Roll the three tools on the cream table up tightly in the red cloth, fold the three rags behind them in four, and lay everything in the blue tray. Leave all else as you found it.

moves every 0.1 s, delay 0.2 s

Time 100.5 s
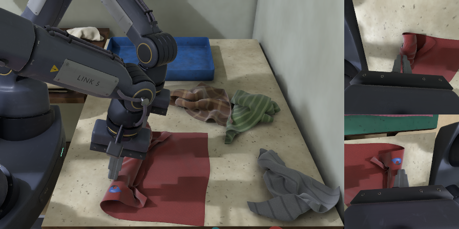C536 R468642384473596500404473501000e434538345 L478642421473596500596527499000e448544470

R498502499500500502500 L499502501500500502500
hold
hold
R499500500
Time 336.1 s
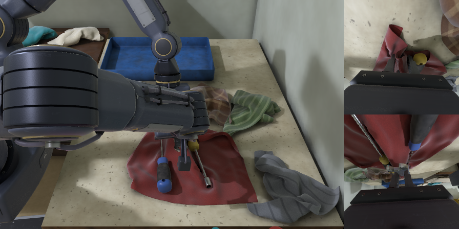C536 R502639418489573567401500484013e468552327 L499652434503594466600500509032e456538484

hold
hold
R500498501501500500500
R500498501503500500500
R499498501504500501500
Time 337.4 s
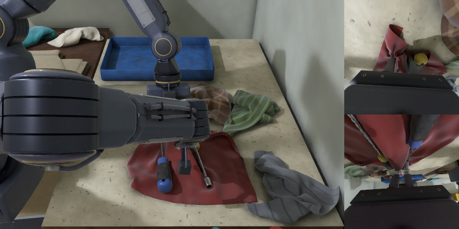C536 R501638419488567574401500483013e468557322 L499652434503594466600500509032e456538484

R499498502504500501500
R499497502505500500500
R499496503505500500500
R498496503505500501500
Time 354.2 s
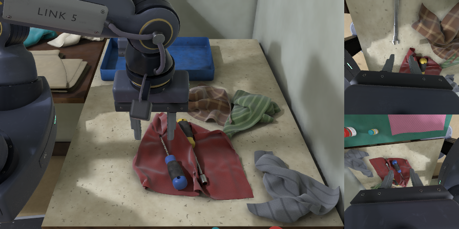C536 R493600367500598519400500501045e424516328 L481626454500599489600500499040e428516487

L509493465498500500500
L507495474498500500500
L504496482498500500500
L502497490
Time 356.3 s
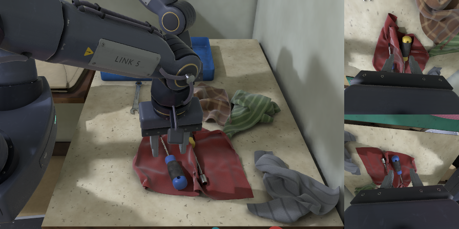C536 R500626385496598520402500481045e452530330 L507634432503599486598500519042e451529472

R502522518500496499500 L509513497500497499500
R502522517500497500500 L507514497
R501521513500498500500 L503515498499499500500
R500518510 L500514498499499500500
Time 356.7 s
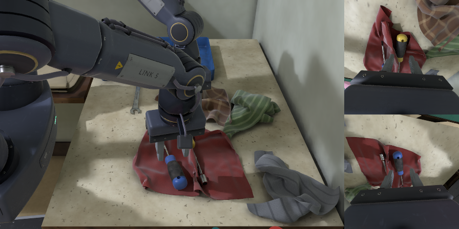C536 R501635393495598519403500475045e460536334 L511639431504599486597500524042e455534469

R499514506500499499500 L496512498
R499510504 L494510498
R499507502 L494507499
R499504501 L496503499
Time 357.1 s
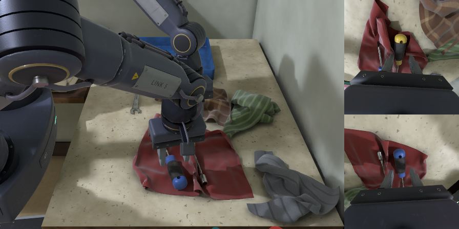C536 R502643396495598519404500473045e465539336 L511645430504599485597500525042e457536468

hold
hold
hold
R499500500 L499500501
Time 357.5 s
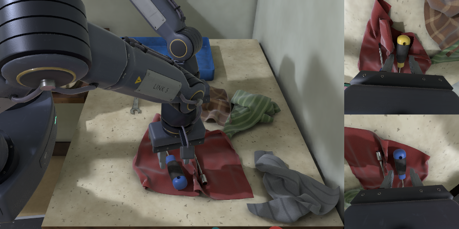C536 R502644397495598519404500473045e465540337 L510647429504599485597500525042e457536468

R499501501 L499501500
R499504501 L499503500
R499506501 L499504500
R499508501 L499505500501499500500
R499508501500500501500 L499506500
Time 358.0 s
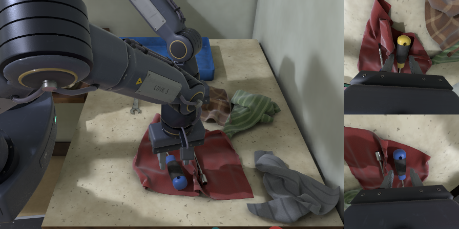C536 R502646397495598519404500473045e466541337 L510648429504599485597500525042e458537468

R499508501 L499506500
R500507501 L499505500
R499505501 L499503500
R499502500
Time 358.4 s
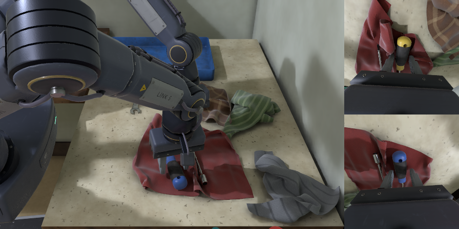C536 R502650397494598519404499473045e468543337 L510650429504599486597500526042e459538467

R499501500
hold
L499500500
hold
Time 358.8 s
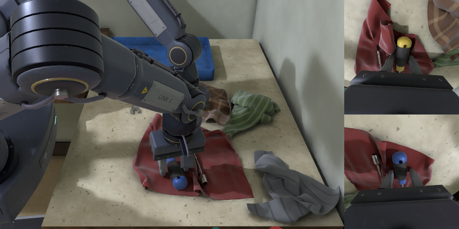C536 R502651397494598519404499473045e468544338 L510651429504599486597500526042e459539467

R499499500500500500493 L499500500500500499493
hold
L499499501500500500500
R499499500500500500493 L499499501500500500504
L499499500500500500504
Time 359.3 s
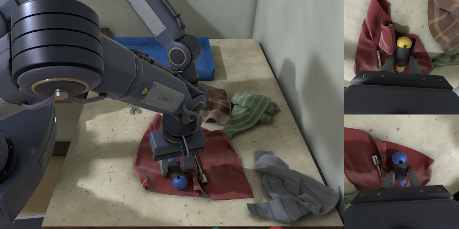C536 R502651397494598519404499473038e468544338 L510651429504599486597499526038e459539466

R499499500500500499493 L499499500500500500504
hold
R499499501500500500493
R499499501500500500504 L499500500500500500504
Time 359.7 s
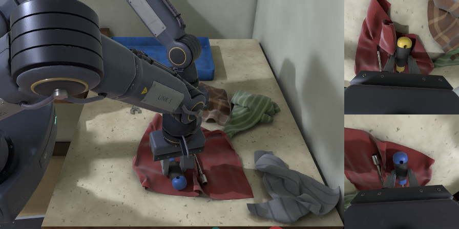C536 R502651397495598519404500473032e468543338 L510651429504599486597500526034e459539467

hold
L499501501500500500504
hold
hold
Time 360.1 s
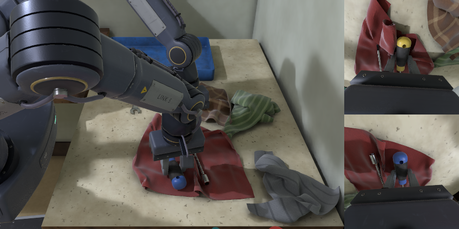C536 R501651397495598519404500473032e468543338 L510651429504599486597499526033e459538466

hold
hold
hold
hold
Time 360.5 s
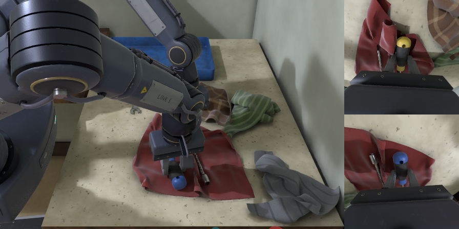C536 R502651397495598519404500473032e468543338 L510650429504599486597500526033e459538466

hold
hold
hold
hold
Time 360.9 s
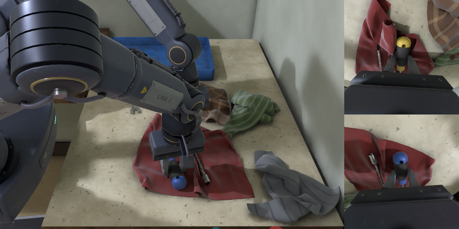C536 R502651397494598519404500473032e468543338 L510650429504599486597500526033e459538467

hold
hold
hold
hold
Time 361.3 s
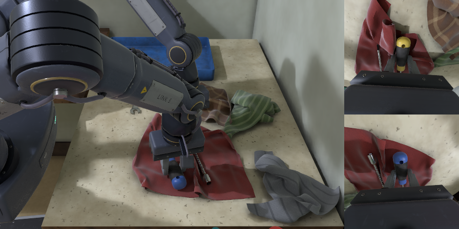C536 R502651397494598519404500473032e468543338 L510650429504599486597500526033e459538467

hold
hold
hold
hold
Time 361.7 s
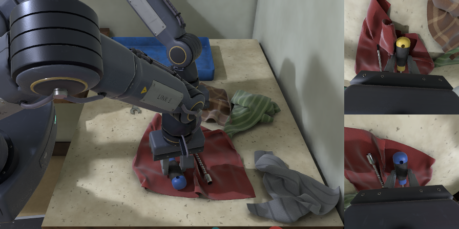C536 R502651397494598519404500473032e468543338 L510650429504599486597500526033e459538467

hold
hold
L499502501
hold
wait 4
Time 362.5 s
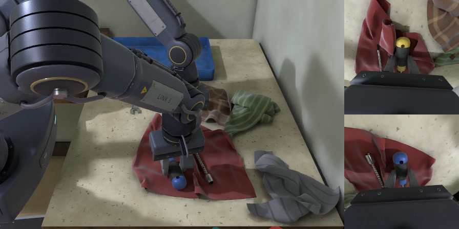C536 R502651397494598519404500473032e468543338 L510650429504599486597500526033e459538466

hold
hold
hold
hold
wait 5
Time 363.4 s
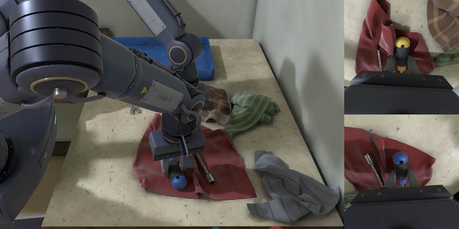C536 R502651397494598519404500473032e468543338 L510650429504599486597500526033e459538467

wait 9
R499497500 L499500500
R499495500 L499497500
R500490499 L500492500
R499486499 L500487500
R499482499e494495496 L499482501
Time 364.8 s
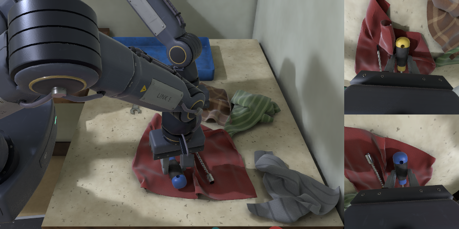C536 R502649397494598519404500473032e467542337 L510649429504599486597500526033e458538467

R498481501499501500500e494494496 L498481502499501500500
R497481503e494493499 L498481503
R496481506500501500500e494491501 L496482505
R495482507 L494483506500501500500
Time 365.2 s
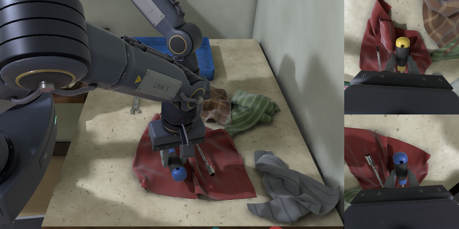C536 R501641397495598518403500474032e464539336 L510642429504599486597500525033e455534468

R494483508500501500500 L493483507
R494485508500501500500 L494484507499501500500
R495487508 L494486506499501500500
R497490505500501500500 L496490505
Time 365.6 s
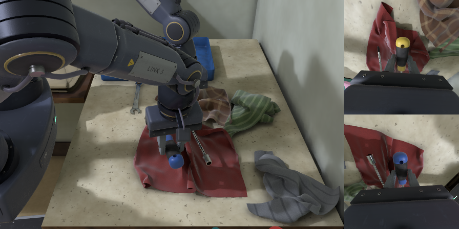C536 R499635400495598519403500475032e462535337 L508636432504599486597499524033e451530471

R498494503 L497494503
R498497501
hold
L499499500
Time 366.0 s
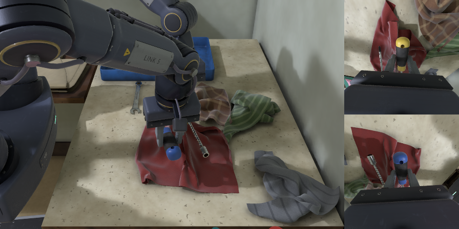C536 R499632402495598519403500476032e461534338 L507633433504599485597499523033e449528473

hold
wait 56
R496499502
R491499503500501500500 L500500500
R484498505500502500500 L502501500500501501500
